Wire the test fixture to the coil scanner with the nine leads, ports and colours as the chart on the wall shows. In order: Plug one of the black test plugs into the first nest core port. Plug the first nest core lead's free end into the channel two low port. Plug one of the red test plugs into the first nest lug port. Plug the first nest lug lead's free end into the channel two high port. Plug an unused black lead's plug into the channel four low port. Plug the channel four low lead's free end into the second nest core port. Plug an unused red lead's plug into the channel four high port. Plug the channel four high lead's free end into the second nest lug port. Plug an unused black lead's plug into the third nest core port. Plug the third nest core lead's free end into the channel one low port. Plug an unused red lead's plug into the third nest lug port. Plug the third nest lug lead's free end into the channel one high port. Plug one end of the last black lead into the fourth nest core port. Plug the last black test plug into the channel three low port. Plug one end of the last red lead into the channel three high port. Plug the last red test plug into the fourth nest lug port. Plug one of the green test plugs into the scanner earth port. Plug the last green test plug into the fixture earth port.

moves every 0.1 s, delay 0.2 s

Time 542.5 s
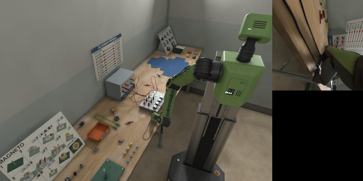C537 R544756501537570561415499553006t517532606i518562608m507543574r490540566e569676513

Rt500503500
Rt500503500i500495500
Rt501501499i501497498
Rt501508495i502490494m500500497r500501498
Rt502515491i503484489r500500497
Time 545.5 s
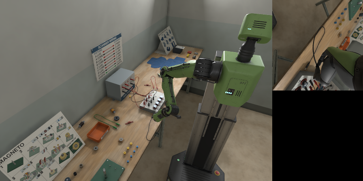C537 R541730487491551586432560457001t518535606i519557608m507545563r490543556e555657522

R498492480496482495500
R496493479494483496500
R494494477493483497500
R492494475492483497500
R491495472490484498500
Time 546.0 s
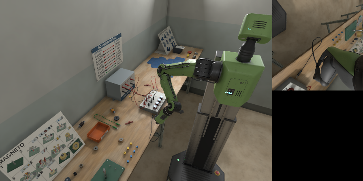C537 R538726476469559575457561434001t518535606i519557608m507545563r490543556e548651521

R491496469489485497500
R494497467488486496500
R497498465488487495500
R500499464487488494500
R503500465487488492500i502490494
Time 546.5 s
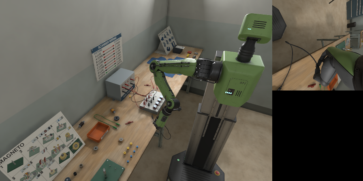C537 R534724459454574550483548414001t518535606i519557608m507545563r490543556e533639514

R507501467488489490500t501511495i502489493
R510502468488490489500t501512493i502487491
R511502470488490488500t502514493i502486490
R512502473489491487500t502516491i502484488
R513502476490492486500t503518489i504483487
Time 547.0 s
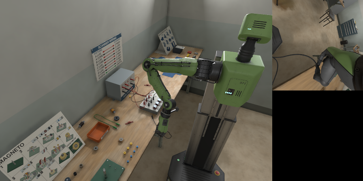C537 R537725439461589522508527404001t518535606i519557608m507545563r490543556e523631503

R512501479490492485500t502518489
R511501481490493485500t502516491i504484489
R509500484490494484500t502517490i504484488
R508498487490494484500t501515491i503485489m500501499
R507496489491494484500t501514492i503487491
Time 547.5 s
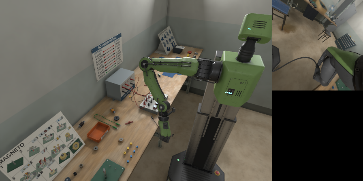C537 R545726427485599500527504404001t518535606i518557608m507545563r490543556e518627498

R505495491492494484500t500509495i502491494
R503493493492495484500t500508496i501492495
R500491496491496484500
R496490499490496485500
R493489501490497486500
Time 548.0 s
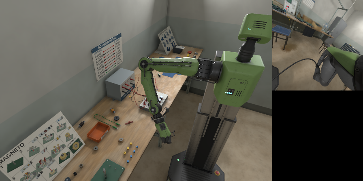C537 R548723421516597485534480408002t518535606i519557608m507546562r490543556e518627497

R491488503490498486500t500510495i502490494
R489486505490498486500t500509495i502491494
R488485507489498487500
R488484508487498488500t500511494i502489493
R488483509486499488500t501513493i503487492
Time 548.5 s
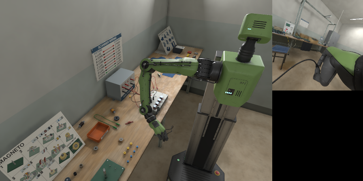C537 R544716422543585469530454416002t518534606i518557608m507546562r490543556e521632501

R488483509485500489500t501515492i503486490
R490484508484501490500t502517491i504484489
R492486508485501491500t502518489i504483487
R495489509488500493500
R497492508490500495500
